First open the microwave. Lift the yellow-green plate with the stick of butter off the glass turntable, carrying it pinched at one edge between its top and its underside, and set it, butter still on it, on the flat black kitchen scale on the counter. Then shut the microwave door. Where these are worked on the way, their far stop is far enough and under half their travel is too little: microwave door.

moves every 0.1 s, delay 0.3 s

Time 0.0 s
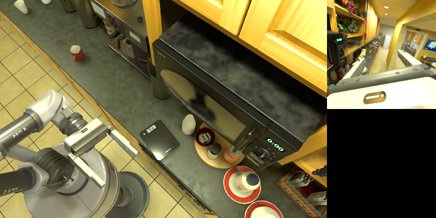C565 R462650277576507435443459429110e372619256

hold
R501501502501500501500
R502503506503499502496
R506509516506497504500
R512515529509496506495
R517521538507496506500
R522526541504496505497
R528528539501496503500
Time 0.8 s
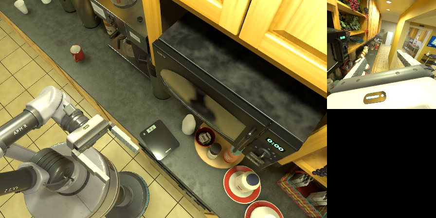C565 R464654284577517439448462424102e375617260

R532529534499495501495
R537529528499493500500
R542528522501491499496
R546526517503489499500
R548525514505486501495
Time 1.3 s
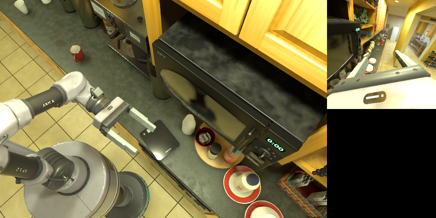C565 R479669304580520444455460420094e389612285

R547522510507484503500
R545518506508483505496
R541514502508483506500
R537509500508483508496
R532504497507483509500
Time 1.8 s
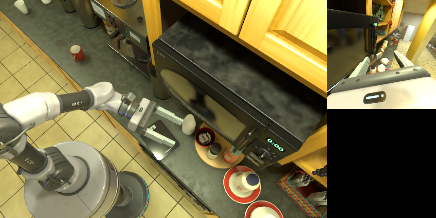C565 R505681312590527466476467409081e397613293

R527501494506483510496
R523498491505483510500
R522495490504483509497
R521492489504483509500
R519491489503483509496
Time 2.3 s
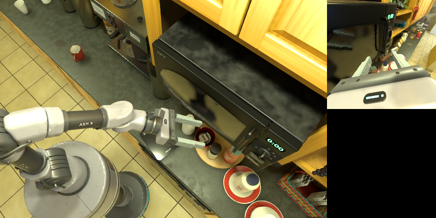C565 R522684310589545497509477403073e397612289

R518489488503483508500
R518488487504483508496
R519487487504483508500
R519487486504483509496
R517487485503484509500
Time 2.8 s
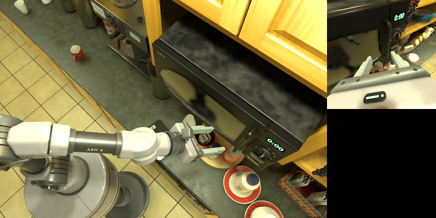C565 R533679304577558527542487410062e405614286

R515487485502486509500
R511489487500490508500
R508493491499494506500
R504496496499497504500
R501498499499499501497
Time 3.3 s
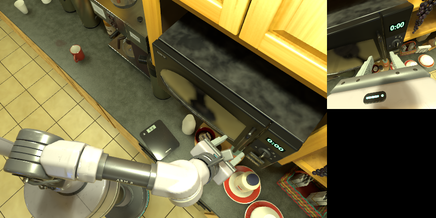C565 R542672296556568547565499424058e425620279

R500499500500500500497
R500500500500500500497
R500500500500500500497
hold
hold
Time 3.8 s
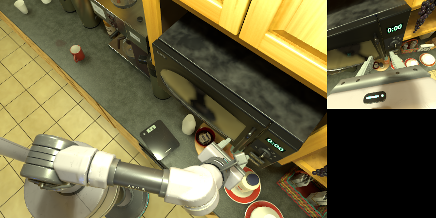C565 R543671295552571547567500426055e429622278

R500500500
R502503502
R504507504500500500492
R507513508
R509518511500500500496
R511519512
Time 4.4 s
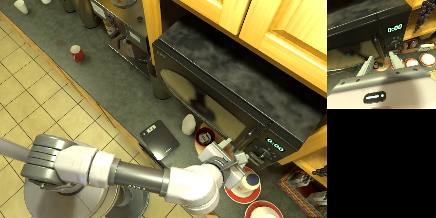C565 R544672296552571547567500426047e430623278

R511517511
R512516510
R511514509500500499497
R509511508
R505507505
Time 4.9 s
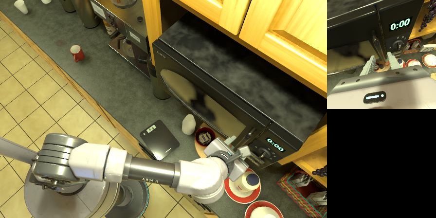C565 R549682302552571548567500426043e435626280

R502504502
hold
hold
R500500500500500500460
hold
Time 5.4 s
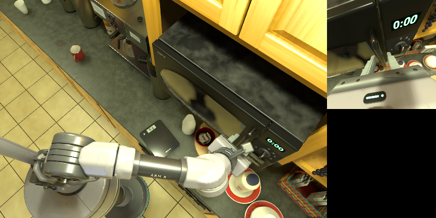C565 R552685305552571548567500426040e438627281

hold
hold
hold
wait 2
R497500498500501501500
R494500496
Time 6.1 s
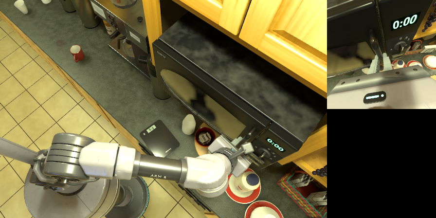C565 R552685305553571547567500426014e438627281

R490500492499502502500
R484500488498503503500
R476500482498503504500
R468500477497503505500
R467500478497504505500
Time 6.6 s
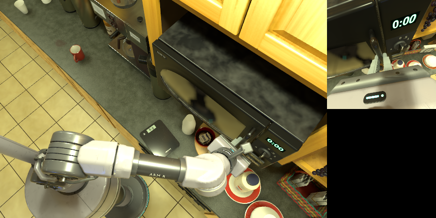C565 R551685304554571546565499424014e435625281

R468500481497505504500
R463500480497506504500
R455500477497506505500
R452500479498506504500
R455500483499505503500
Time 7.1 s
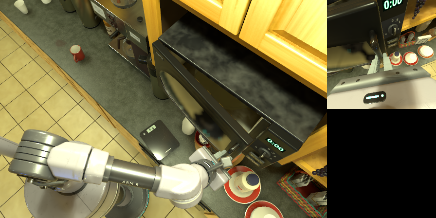C565 R534686291554575538558500418014e420618280

R461500487499504502500
R465500490500504501500
R470499493500503500500
R476499495500502500500
R485499498
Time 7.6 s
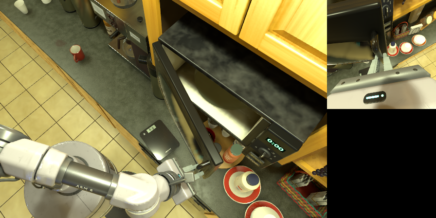C565 R512686281556577530548500412014e400613283

R491499499501500500500
hold
hold
R499499501
hold
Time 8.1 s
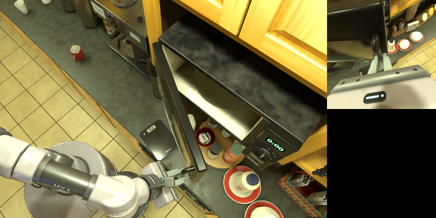C565 R504686279558577529545500411014e393612285

R499499501500500500526
hold
hold
hold
hold
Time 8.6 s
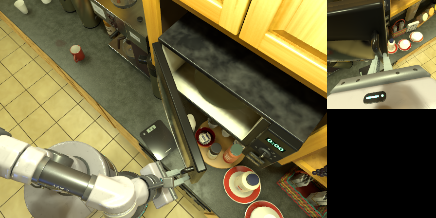C565 R504686279558577529545500411020e392612285

hold
R500500499
R497497499
R494492498
R489485495
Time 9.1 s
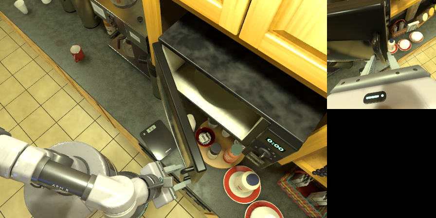C565 R504685279557577529545500411040e392612285

R484480491501500501500
R478477486502500503500
R478477481503500505500
R491485476506501508500
R509494472510502511483
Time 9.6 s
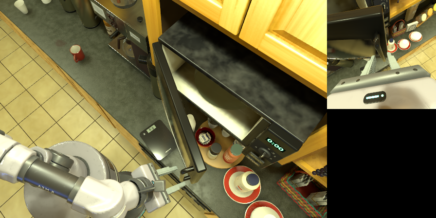C565 R497677275556577530545501411040e387612287

R530503477512501511500
R544509486512501510468
R549511495512501508500
R548511502512501506468
R542510504510501505500
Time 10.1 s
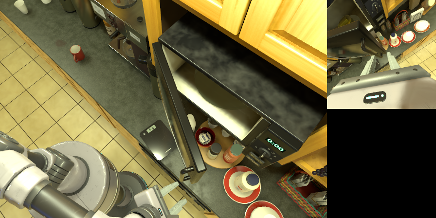C565 R505674264542580542541524412032e407615275

R535509503508502503500
R525506502506502502500
R515503502
R507502502
R502500501501500499500
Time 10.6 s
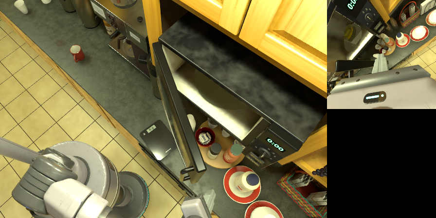C565 R525679265535576554536543417000e430625265

R500500500
hold
hold
R500503501e500503500
R500509501e500509500
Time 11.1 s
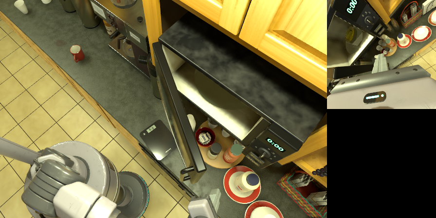C565 R527679266535575556536544418000e432626264

R500516500e500516500
R500521499e500520500
R500526500e500521500
R500525500e500521500
R500521500e500521500
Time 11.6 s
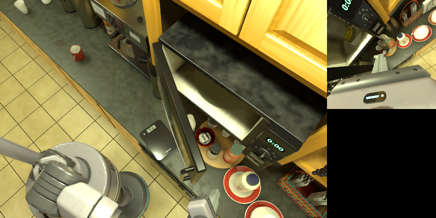C565 R527686266535575555536544418000e432632264

R500520500e500521500
R500522500e500521500
R500521500e500521500
R500520500e500521500
R500521500e500521500
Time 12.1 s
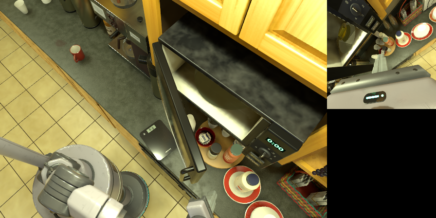C565 R527699266535575555536544418000e432644264

R500521500e500521500
R500520500e500521500
R500519500e500521500
R500519500e500521500
R500515500e500521500
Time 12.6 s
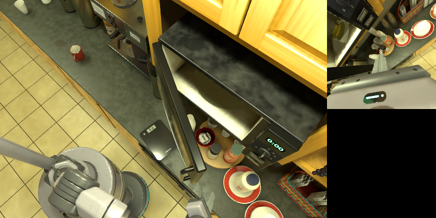C565 R527710266535575555536544418000e432656264

R500509500e500514500
hold
hold
hold
hold
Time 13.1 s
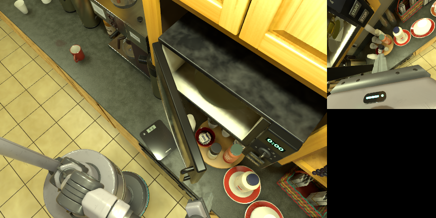C565 R527716266535575555536544418000e432664264

R501501502501500501500
R503501505503499502500
R505501509505497502500
R507500513508496503500
R510500517511495505500
R511500520514494505500
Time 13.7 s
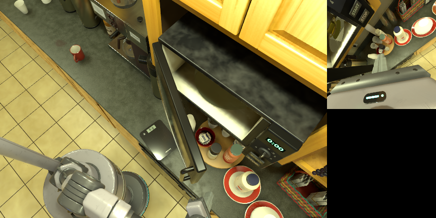C565 R528717267533574558536547419000e435666263

R511500522515493505500
R509499523515493506500
R505499523515493506500
R500499521515492506500
R490499519509492507500
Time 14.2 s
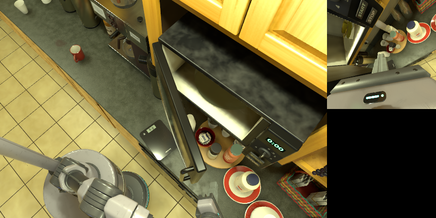C565 R532716278519562576539566436000e448679259

R481499516502493509500
R480499510496496508500
R486501503493498505500
R492501499494499503500
R496502498496500502500
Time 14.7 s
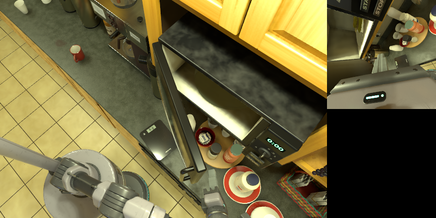C565 R528716288500553585535579450000e453683260

R498501499497500501500
hold
hold
hold
R499500499
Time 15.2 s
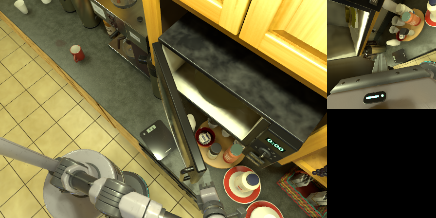C565 R524716288498560580532576443000e452681262

R496500499
R493500499
R492500498
R491500497
R490500497
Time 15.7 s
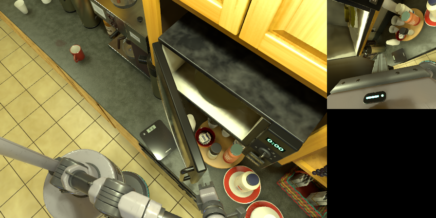C565 R523716287498560580532576443000e450680262

R489499498500499501500
R488499497
R488500497501499502500
R487500497501498502500
R485500497500498502500
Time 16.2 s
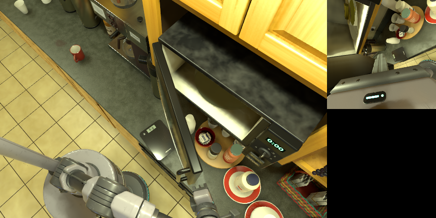C565 R518716286497560580532576444000e446675262

R482500497500498502500
R477500497500497502500
R474500496501497503500
R470499497501497503500
R466500498501496504500
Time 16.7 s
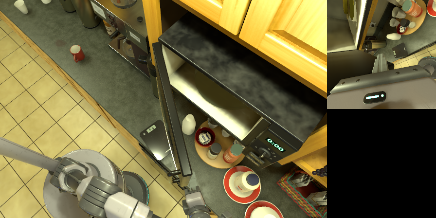C565 R510716284493559580531578445000e441671262

R461500499501496505500
R457500501501496505500
R454500504501496505500
R452500507501496506500
R452499511502496506500
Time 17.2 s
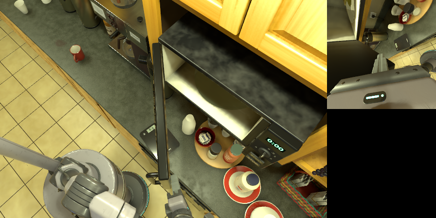C565 R491716282485557581529581448000e431663264

R453499513502496506500
R455499515501496506500
R458499518501497506500
R462499519501497505500
R465499520501498505500
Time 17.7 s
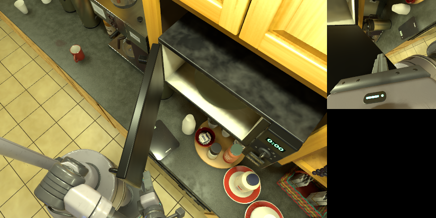C565 R466716286475553581524585452000e416655270

R468499520501499505500
R470499520500499505500
R473500520500499504500
R475500520501499504500
R478500520501499504500
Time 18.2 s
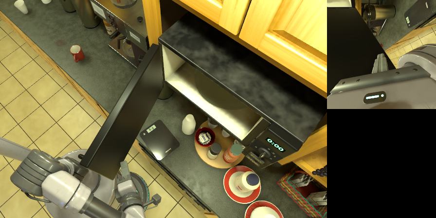C565 R446715296469549581517587454000e402651279

R480500519501500503500
R482500519501500503500
R483500518501500503500
R486500517501501502500
R488500516502501502500
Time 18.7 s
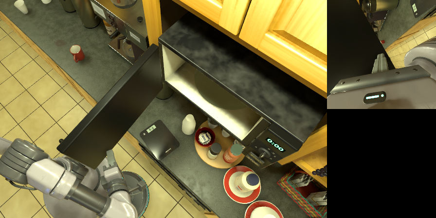C565 R433715306466546582512589455000e392649285

R488500514502501502500
R489501513501501502500
R491500512501500502500
R492500511502500501500
R494500510502501501500
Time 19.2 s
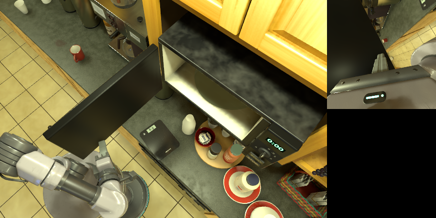C565 R425715315465543583507590457000e384650289

R495500509
R495500508501501501500
R496500506
R498500503
hold
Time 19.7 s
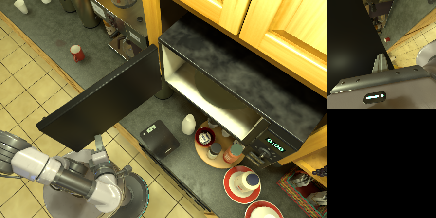C565 R421716321465540585505591459000e380650290

hold
R501499499503499502500
R502499497505499503500
R505499495507499504500
R507498493509498506500
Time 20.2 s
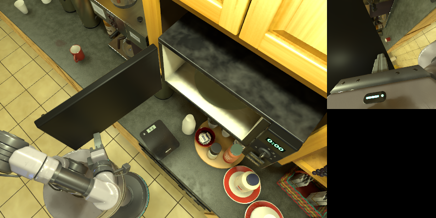C565 R420716322465539585504591460000e380650290

R511498490512498507500
R517499486514500507500
R529500483513504505500
R540500482510507502500
R548497488502510499500
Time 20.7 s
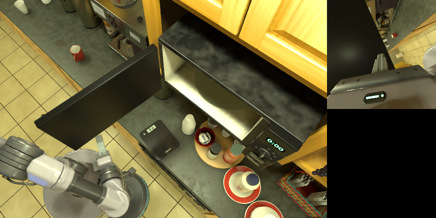C565 R424715318460519589494597476000e400650281

R552494495496512498500
R553492502494513498500
R554491507494514498510
R554490511495514498508
R552490515496514499510
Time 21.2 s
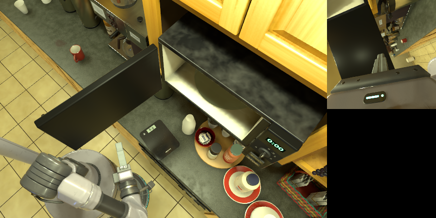C565 R448713313473512596490598485000e412653275

R551490518497514500500
R551490520498514500515
R551489522498513499500
R550488523497513499504
R548487523496514499500
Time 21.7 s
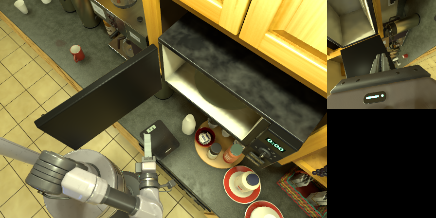C565 R476708321496520598488597480015e415654277

R547487524496514498503
R547488525497513498500
R547490526497513499500
R547492528497513499500
R545494529497513498500
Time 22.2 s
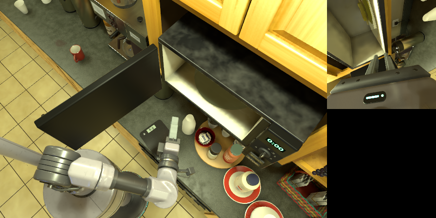C565 R502702335517525595485596477022e419655282

R543498531497513498500
R541501532497514499500
R537502529497514499500
R531503526497513499500
R527504523497512498500
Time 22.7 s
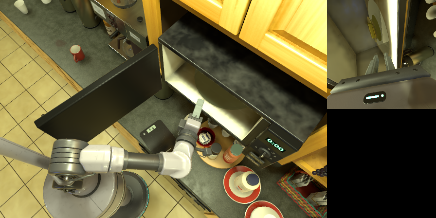C565 R526700351536530588481595475022e426657288

R524504522497512498500
R523504520496512498500
R520504518496512498500
R515503513497510499500
R509501508498507499500
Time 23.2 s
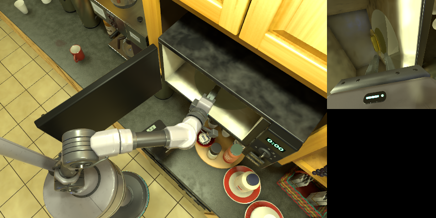C565 R541704365554534577477594475022e430660296

R504499503
R501499501
hold
hold
R501500502
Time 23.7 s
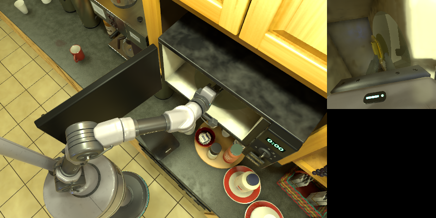C565 R547705371563536568475593474022e430661299

R503502505
R507504510
R510506514
R512506516
R513506517
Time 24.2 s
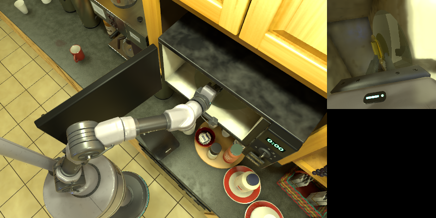C565 R548706373563536568475593474022e432662301

R512504515
R510502512
R509501510
R509501508
R508500507
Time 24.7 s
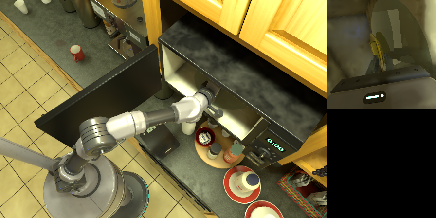C565 R554709381563536568475593473022e439668306

R506500505
hold
R501500501
R501500501500500500478
hold
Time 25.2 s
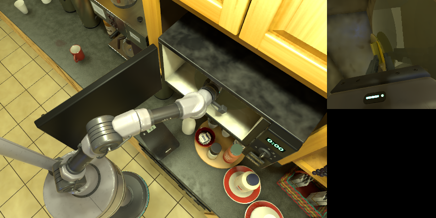C565 R558709385563536568475593473022e442671308

hold
R500500500
hold
R499497499501500499500
R499496499
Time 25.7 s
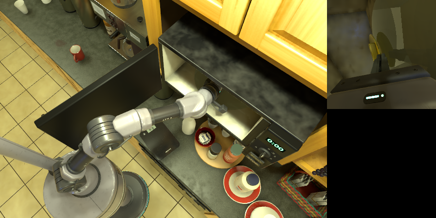C565 R558710385563537568475593473003e442671308

R498495497
R496494496
R495493495
R495492495
R496493496
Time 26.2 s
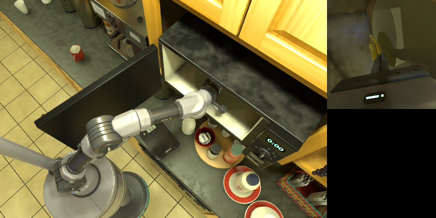C565 R557708384563537568475593473003e441670307

R496494496
R497495497
R498496499501500499500
hold
R500498500
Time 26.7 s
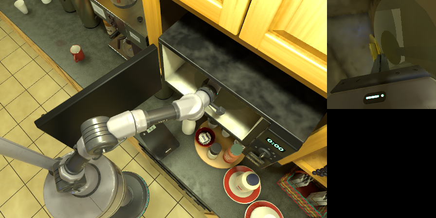C565 R554706381563537568475593473003e438667305

R500498500501500499500
hold
hold
hold
hold
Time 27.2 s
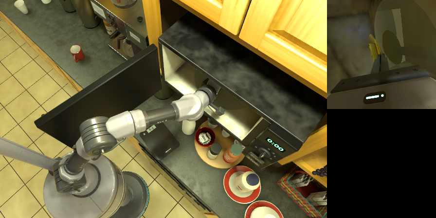C565 R554705381563536568475593474003e438667305

hold
R500497500
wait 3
R498498498501499499500
R495497495501497499500
R492496492501496500500
R489496488501495500500
